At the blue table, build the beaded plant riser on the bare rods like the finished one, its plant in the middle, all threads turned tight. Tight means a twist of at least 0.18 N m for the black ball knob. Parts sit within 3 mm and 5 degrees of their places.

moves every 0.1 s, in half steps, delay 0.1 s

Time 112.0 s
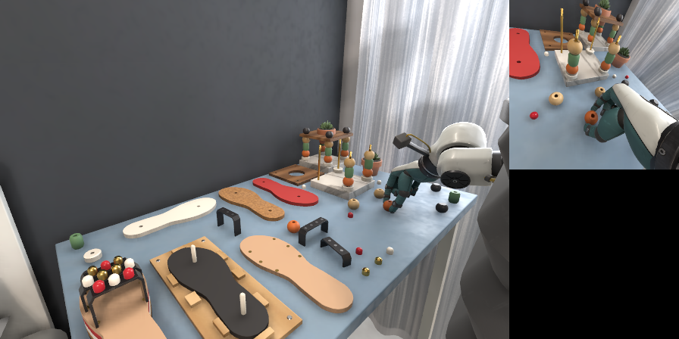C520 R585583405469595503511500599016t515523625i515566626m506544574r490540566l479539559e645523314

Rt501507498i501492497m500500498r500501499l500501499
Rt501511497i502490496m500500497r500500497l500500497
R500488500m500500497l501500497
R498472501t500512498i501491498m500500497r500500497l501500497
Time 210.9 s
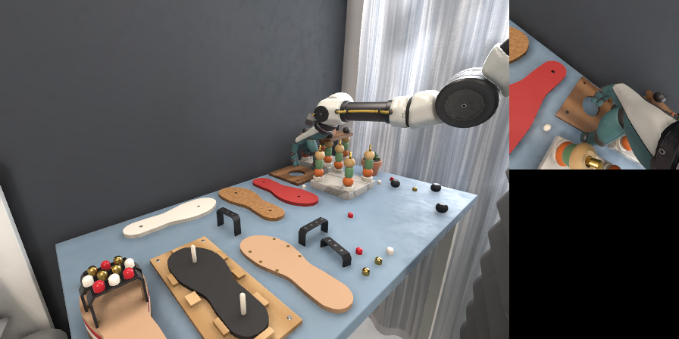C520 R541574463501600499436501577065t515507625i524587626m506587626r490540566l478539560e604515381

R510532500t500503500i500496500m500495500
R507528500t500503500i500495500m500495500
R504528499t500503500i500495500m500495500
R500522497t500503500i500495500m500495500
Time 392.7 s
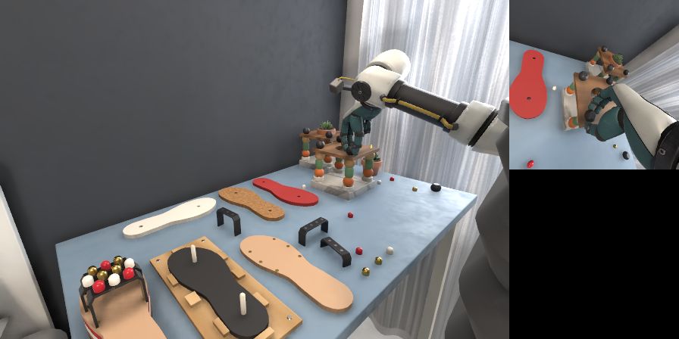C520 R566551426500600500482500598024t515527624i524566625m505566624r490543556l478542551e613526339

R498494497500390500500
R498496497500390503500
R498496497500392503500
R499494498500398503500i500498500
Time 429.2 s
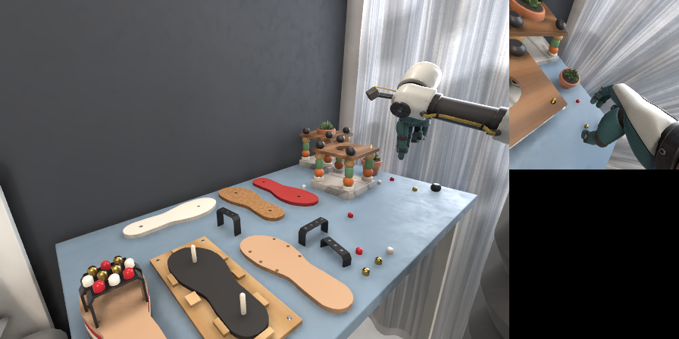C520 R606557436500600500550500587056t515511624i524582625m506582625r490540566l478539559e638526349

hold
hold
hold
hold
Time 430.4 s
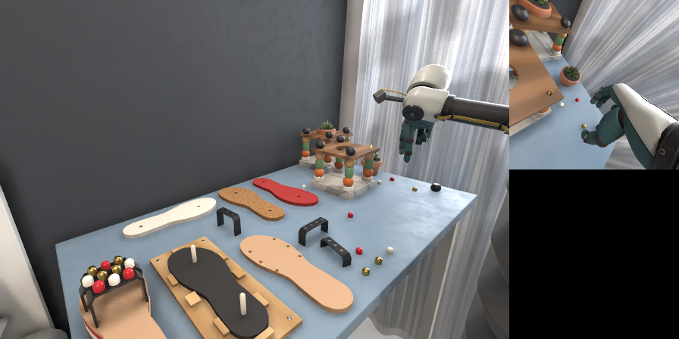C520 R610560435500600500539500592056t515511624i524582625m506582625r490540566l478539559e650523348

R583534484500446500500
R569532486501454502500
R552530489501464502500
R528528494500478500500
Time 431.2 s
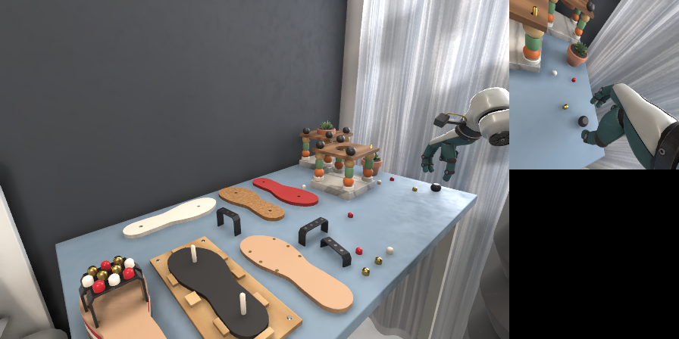C520 R631573431500600501494499600056t515511624i524582625m506582625r490540566l478539559e684499349

hold
hold
hold
R497498500
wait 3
R500512497t500506500i500495500m500495500
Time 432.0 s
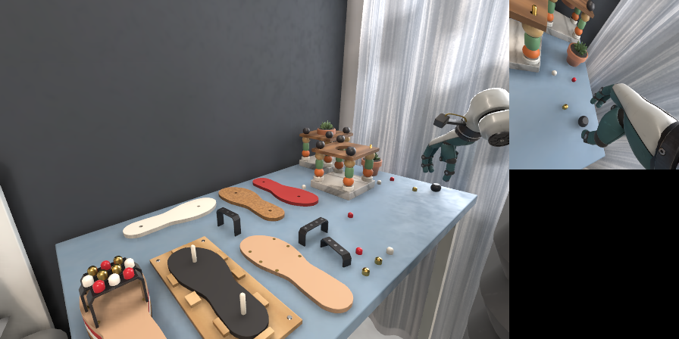C520 R631573431500600500494500600056t515511624i524582625m506582625r490540566l478539559e684499349

R502526496
R502534496i500495500
R499532498t500504500i500495500m500496500
R499530498t500504500i500495500m500496500
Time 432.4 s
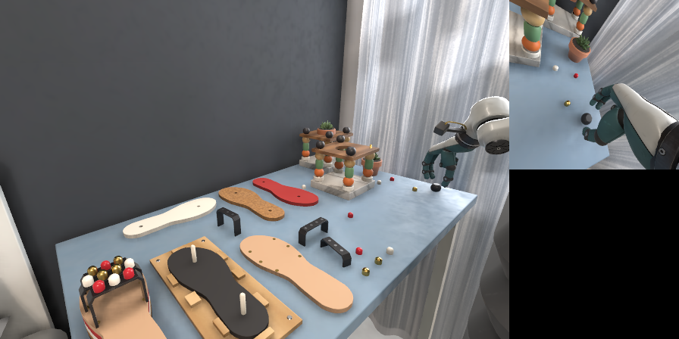C520 R632578431500600500494500600046t515516624i524577625m506578625r490540566l478539559e681504346

R499524498i500495500m500496500
R499514498t500503500i500495500m500496500
Rt500503500i500495500m500496500
Rt500503500i500495500m500496500
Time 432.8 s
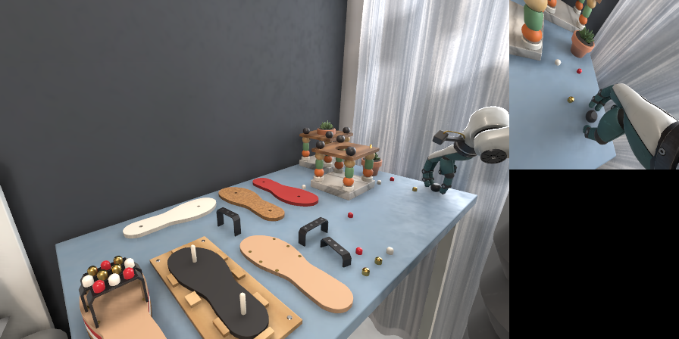C520 R632583431500600500494500600036t515520624i524571625m506572625r490540566l478539559e677508343

Rt500503500i500495500m500496500
Rt500503500i500495500m500496500
Rt500503500i500495500m500496500
Rt500503500i500495500m500496500
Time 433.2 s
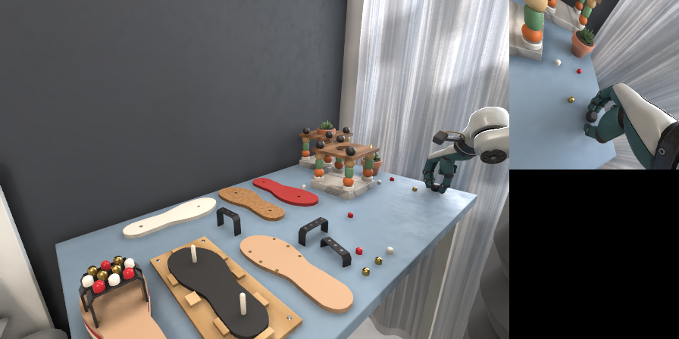C520 R632583431500600500494500600028t515523624i524565625m506568625r490540566l478539559e677509343

Rt500498500i500495500m500496500
Ri500495500m500496500
Ri499495500m500496500
Ri499495500m500496500
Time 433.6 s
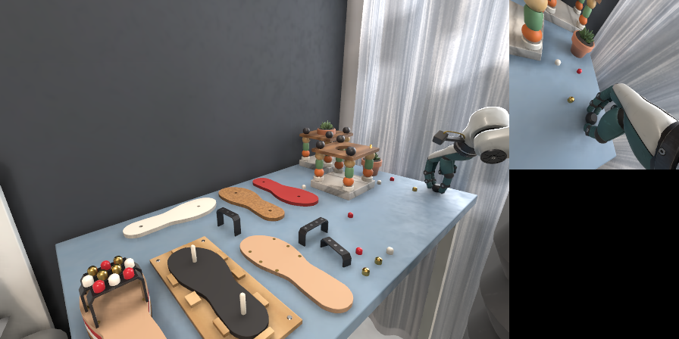C520 R632583431500600500494500600023t515523624i524559626m506563625r490540566l478539559e677508343

R497488500500498500500m500496500
R497472500i500500499m500496500
R492460503500492500500m500495500
R482458506499480498500t500504500i500498500m501500500
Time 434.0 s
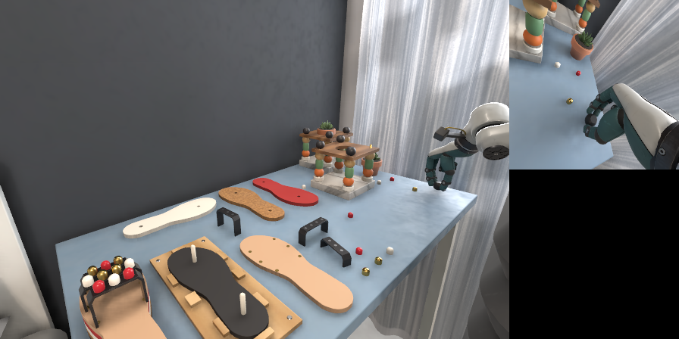C520 R632580431500600501493499600022t515521624i524556625m506558625r490540566l478539559e679506344

R468460511499464498500t500510499i499495500m500498499r500500499
R457468512500452500500t500512498i499494499m500497498r500500497l501501497
R450470517500444500500t500509498
R446468517500438500500t501509498m500495497r500500497
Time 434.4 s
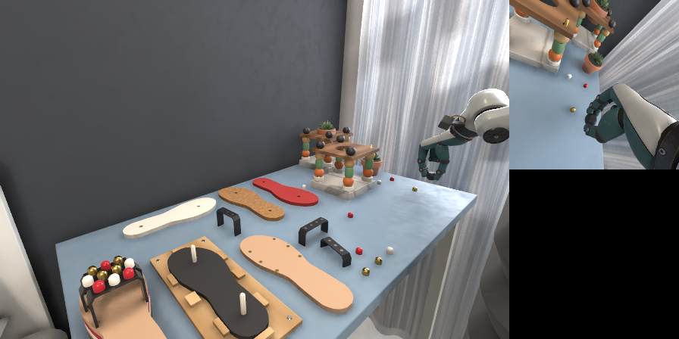C520 R625573433500600500466500594019t515523624i524556626m506559626r490540564l479539558e683499350

R446458517500436500500t501510498i499495498r500500497l501500498
R447448516500438500500t501512498i499494498l500500498
R449432518500438500500t501513498m499495498r500500497l500500498
R447418516500438500500t501514497r500501497l500500498
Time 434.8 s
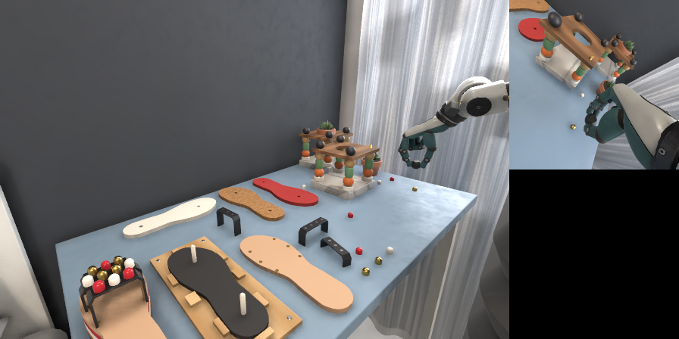C520 R614564437500600500429500570019t515523624i524555626m507559625r490540561l479540555e682493360

R446408517498436501500i498493497m499494497l500501498
R446408515498436501500r500501498l500501498
R449416515498440501500
R452430513500444500500
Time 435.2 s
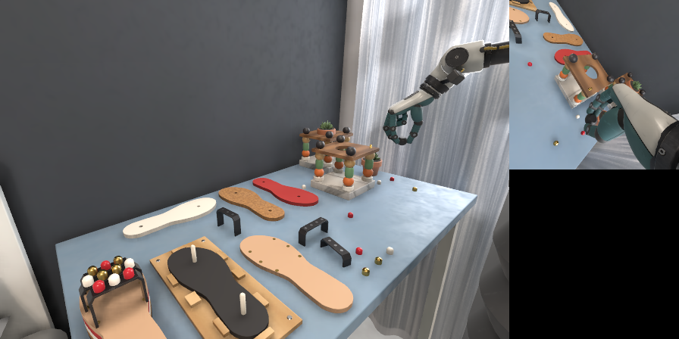C520 R604547440500600500405500533018t515523624i523555625m506558625r490541558l478541552e678483372

R454452511500444500500r499501499l500501499
R451472514500440500500
R446494515500438500500
R445512516499438498500m500495498r500502499
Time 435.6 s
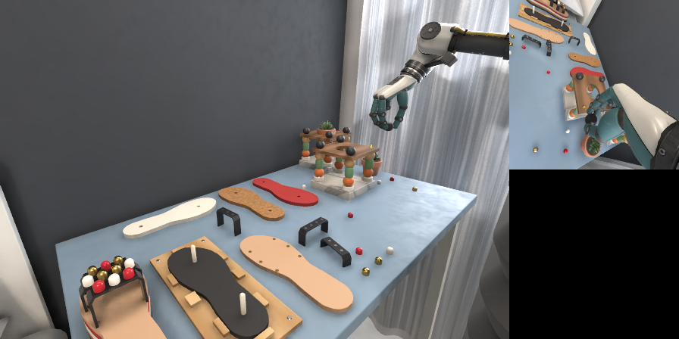C520 R596539443500600500400500498018t515523624i523555625m506558625r490542557l478542551e662494378

R448520513499440498500
R454520511500444500500
R466520508502458499500
R478520504502474499500
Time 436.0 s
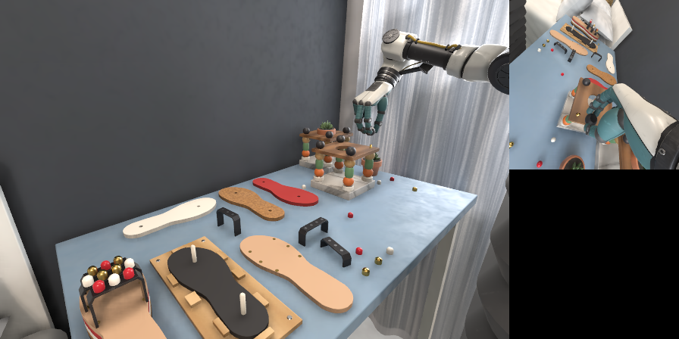C520 R584543447499600499411499454018t515523624i523555625m506559625r490543556l478542551e632500385

R492516499502486499500
hold
R500498497
hold
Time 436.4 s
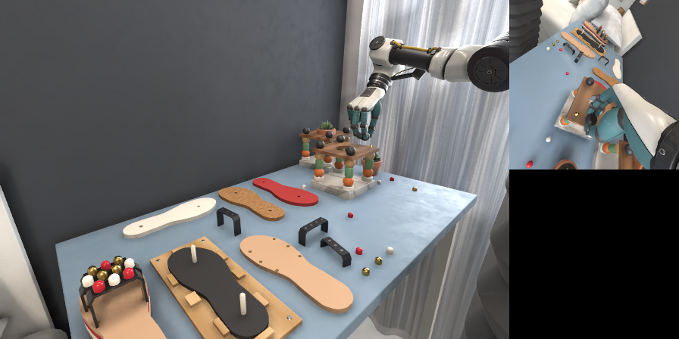C520 R582546447500600500416500446018t515523624i523555625m506559625r490543556l478542551e623498387

hold
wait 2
R501496494
R502494493
hold
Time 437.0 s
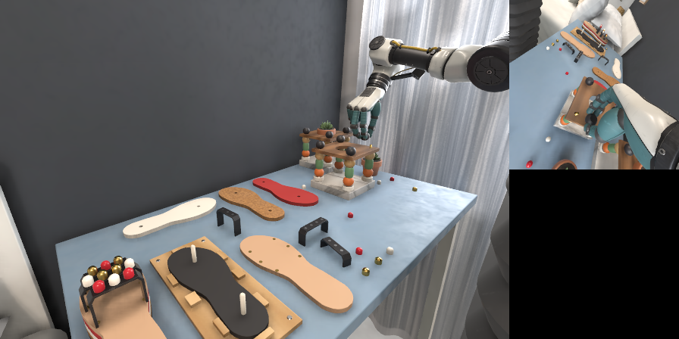C520 R582546447500600500416500446018t515523624i523555625m506559625r490543556l478542551e623498387

hold
hold
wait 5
R504498485501500494500
R507500472500500490500
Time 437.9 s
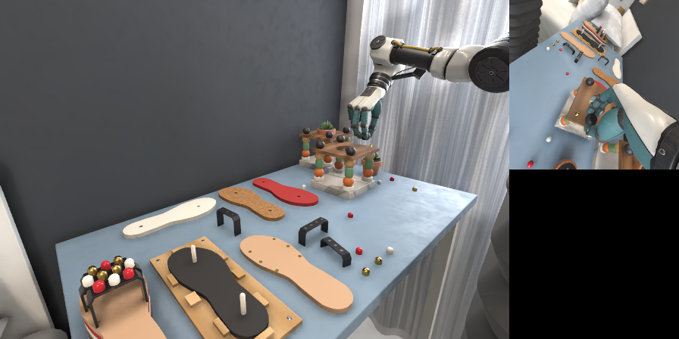C520 R582546447500600500416500446018t515523624i523555625m506559625r490543556l478542551e623498387

R510502466501500487500
R508502470499500488500
R506504481
R501504492
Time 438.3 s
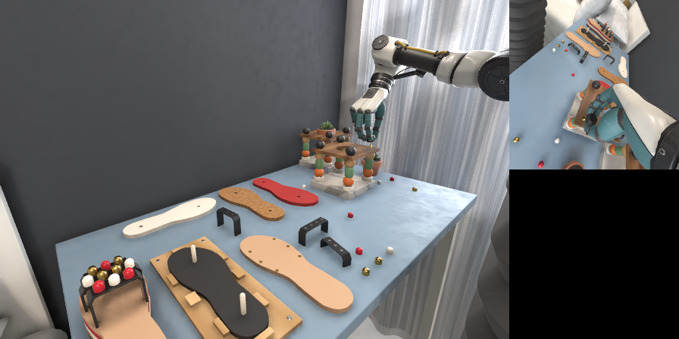C520 R584547442507600501416506446018t515523624i523555625m506559625r490543556l478542551e627503384

R499504498
R499506498
R500506497
R500506497
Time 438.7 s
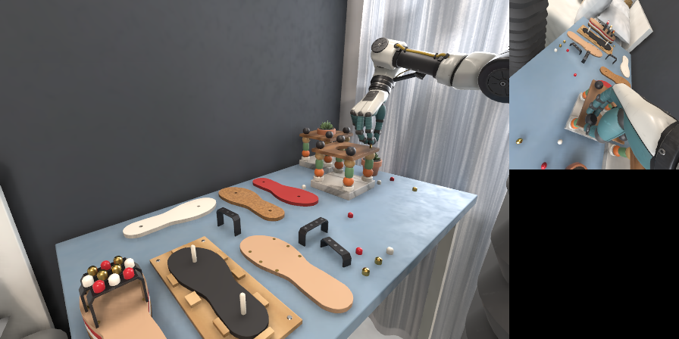C520 R585549441509600500416507446018t515523624i523555625m506559625r490543556l478542551e626503383

hold
R500500497
R502498499502500499500
hold
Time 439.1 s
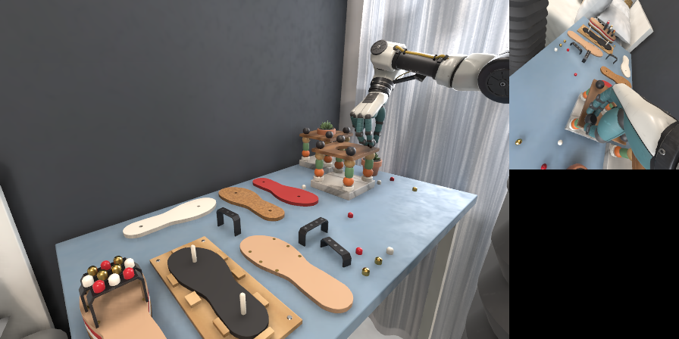C520 R584550441508600500416507446018t515524624i523555625m506559625r490543556l478542551e626503383

hold
R500498500500544500500
R500498503502588499500
R501498504502608499500
R502498506500610500500
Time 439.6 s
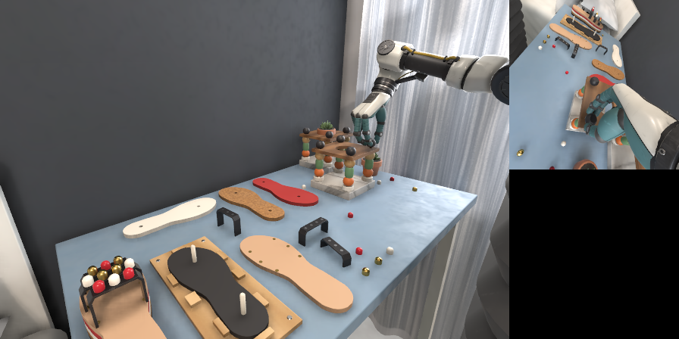C520 R584550441509600498405508471018t515524624i523555625m506559625r490543556l478542551e634506380

R502498506500608500500
R504500505500604500500
R505500504502606499500
R507500502502604499500
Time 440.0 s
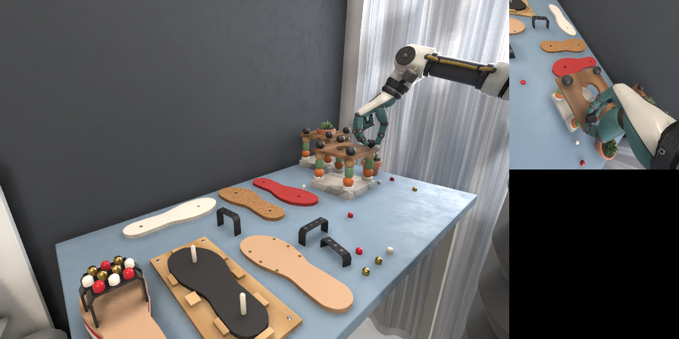C520 R584550442505600492411508544018t515525624i524556626m506559625r490543556l478542551e647511371

R507500502502608499500
R508500501500612497500
R510500500500616497500
R510500500500618497500
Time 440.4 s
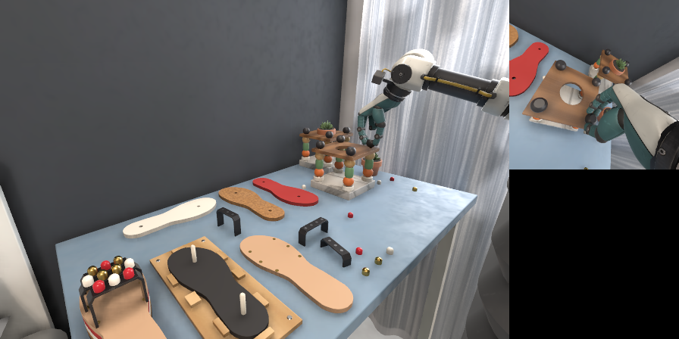C520 R585550443498600491466508594018t515525624i524556626m506559625r490543556l478542551e640519362

R510500497500616497500
R509500496499618498500
R510500493499618498500
R509500491499618498500
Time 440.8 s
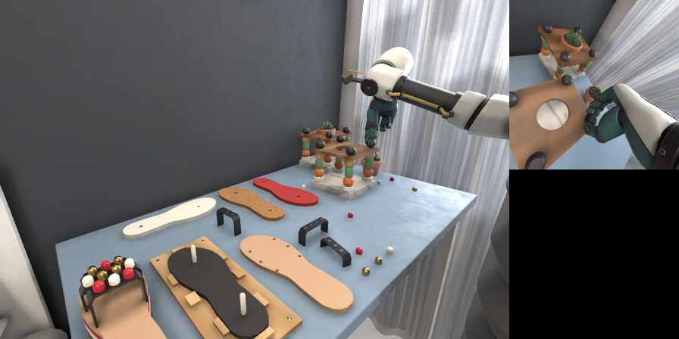C520 R586550444491600495545508589018t516524624i523555625m506558625r490543556l478542551e620523358

R506498491499604496500
R504498492499562496500
R502498493499524498500i499494498m500496499
hold
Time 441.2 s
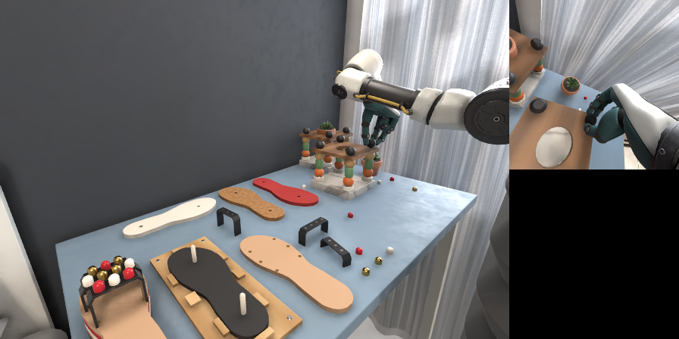C520 R587550443491600502591507540018t515523624i523555625m506558625r490543556l478542551e606519363

hold
R502498496500496500500t500512498
R501500494500486500500t500505499i499497499m500498499
R499500496500446497500t500499500i500501500m500501500
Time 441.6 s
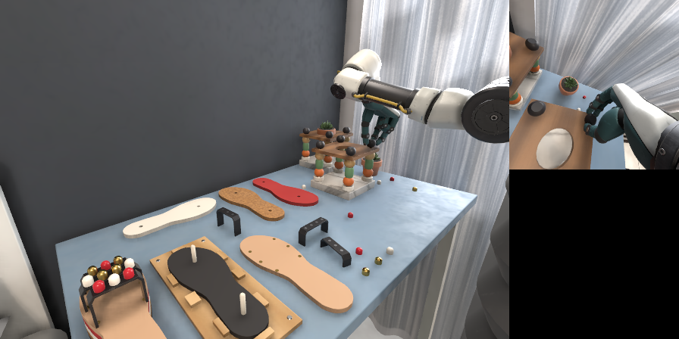C520 R587550443491600502592508539018t515523624i524555625m506558625r490543556l478542551e605518363

R499500496499406496500t500498500i500503500m500503500
R499498496501382494500t499496500i500504500m500505500
R498496497504376495500t499497499i501512499m500509500r500499502l500499501
R495496496506374495500t499499500i500512499r500498506l500500503
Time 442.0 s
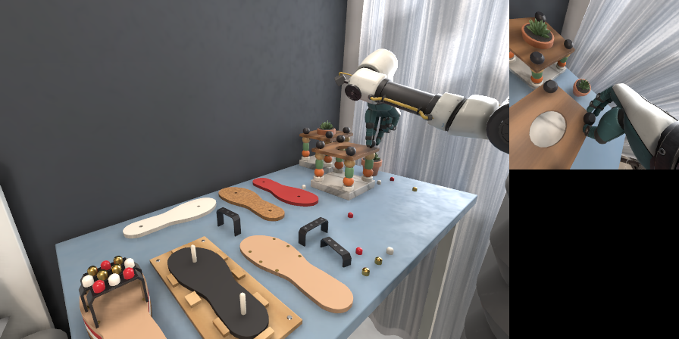C520 R587550443494600497559506580025t516521624i524559626m506561625r490543556l478542551e616523358

R495494496506376495500t499504500i499510499r500499504l500499504
R495494496506376498500t499506500i499502500r500497504
R495494496506376501500t500505500r500498504l501498504
R496494495504384502500
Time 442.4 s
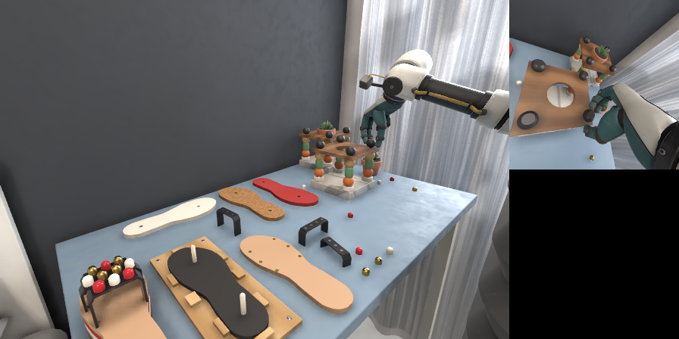C520 R587550443500600498477502597032t515522624i524571625m506568625r490541561l478541555e639522357

R496492495502394503500l501499503
R495492496501400502500r500500502
R495492496501404502500i500498500l500500502
R495492496500404503500r500501501
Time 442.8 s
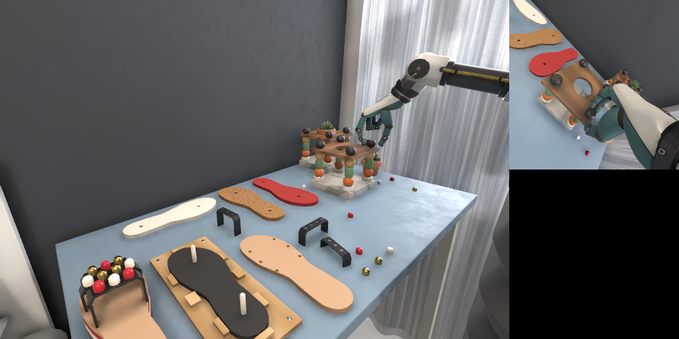C520 R587550442501600499421501561030t515525624i524570625m506568625r490539564l479539558e654511367

R496494498500402503500r500501501
R496494498500398503500
R495494496500396503500i500498500
R495494496501396502500
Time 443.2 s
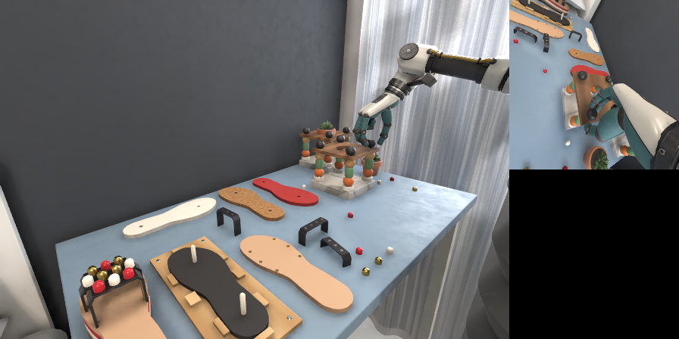C520 R586550442501600500401501489029t515525624i524569625m506569625r490540566l478539560e645506377

R496494495500408500500i500499500
R496492495500442500500
R499494496i500501500
hold
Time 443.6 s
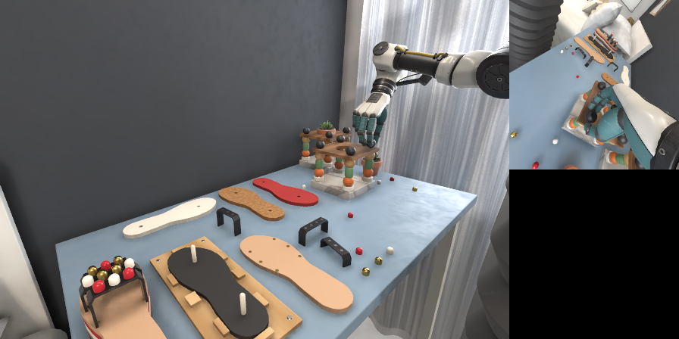C520 R585550442500600500425500434028t515525624i524568625m506568625r490540566l478539560e625501385

hold
R500496497500504500500t500502500i500498500m500498500
R499496498500512500500t500505500i500495500m500496500
R500498497502548499500m500496500
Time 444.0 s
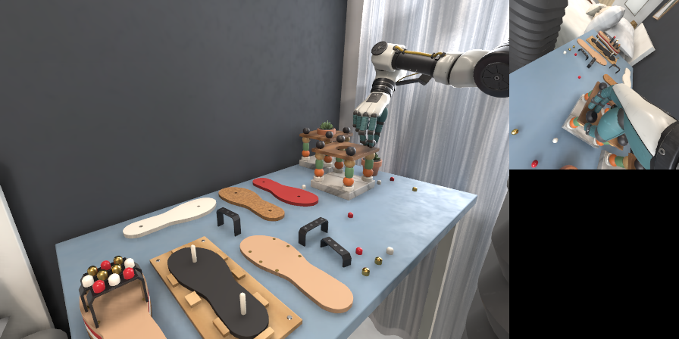C520 R586550442500600500425500433029t515525624i524568625m506568625r490540566l478539560e625501385

R500498497502584499500t500501500i500499500m500499500
R504496495500602500500t501515496i499493498m500494498r500500498l501500499
R502494496500602503500t503528489i498486495m500487494r500500497l501500497
R500496497501600502500t504532486i497483494m499484493
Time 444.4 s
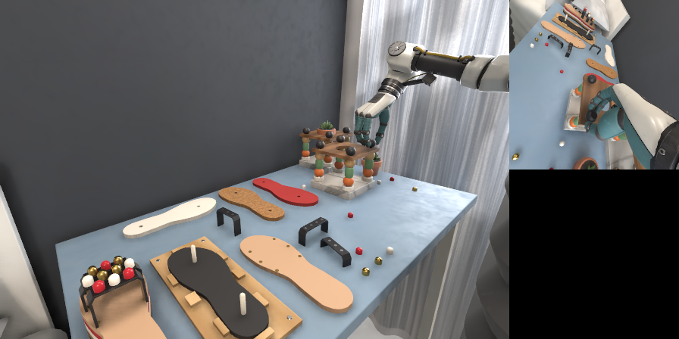C520 R586550442501600500403501477021t515530624i524565626m506566625r490540566l479539560e642505379

R499496498500598500500t504527489i497484494r500500497l501500497
R499496498500596500500t503524491i497484495r500500497l501500497
R497496500503596500500t502521492i498485495m500486494
R499496498503598500500t501519493i498488496m501489496r500500497l500500498
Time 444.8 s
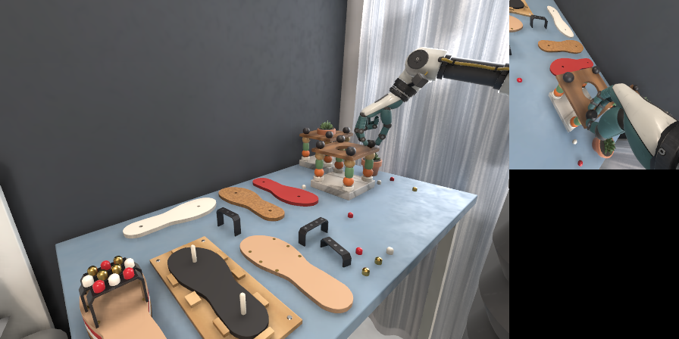C520 R586550442501600499410501544017t516533623i524565625m505564625r490540562l479539556e655509369

R500496500502602499500t500515495i498490497m501492497l500500498
R500496500500610500500t500511497i498492498m501494498r500501497l500500498
R500496500502616499500t499505499i499495499m500497499r500501497l500501498
R500498500500616497500t499504499i499496499
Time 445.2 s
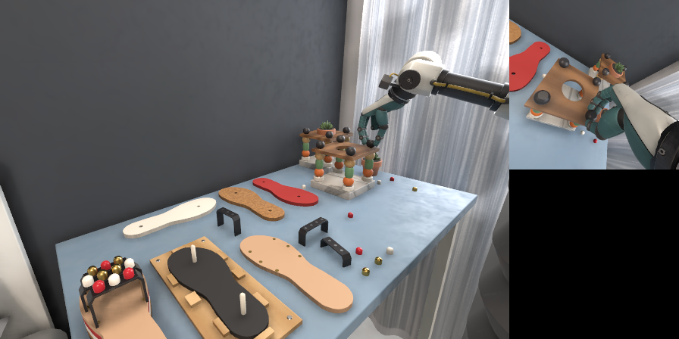C520 R586550442500600499452500588017t516532624i524564625m506564625r490540559l479539554e643521358

R502498499500620497500r499501499
R502498499500620497500m500498499r499502500l500501500
R502498499500622497500t499507498i499495499m500497499
R502496499500622497500t500511497i499494498m500496498r500501499l500501499
